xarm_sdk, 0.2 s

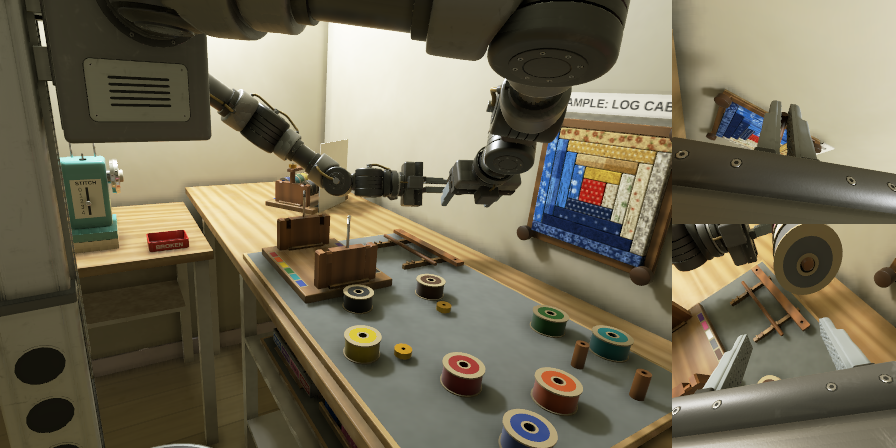R 623 -222 1006, 40 67 -63, 86 -50 1, 76. L 776 -30 981, 87 -50 0, 17 29 94, 8. Base. Camera -32 -771 1206, 51 80 -31, 85 -52 4
right.set_servo_cartesian([622.9, -222.0, 1006.0, 179.3, -50.9, 60.3])
right.set_gripper_position(590)
left.set_servo_cartesian([776.2, -29.9, 981.5, 90.0, 19.9, 59.9])
left.set_gripper_position(65)
base.move(0.0, 0.0, 0.0)

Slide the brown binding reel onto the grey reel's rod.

right.set_servo_cartesian([604.1, -222.6, 981.3, 179.4, -40.7, 60.1])
left.set_servo_cartesian([776.2, -29.7, 982.0, 89.9, 20.1, 59.9])
left.set_gripper_position(0)
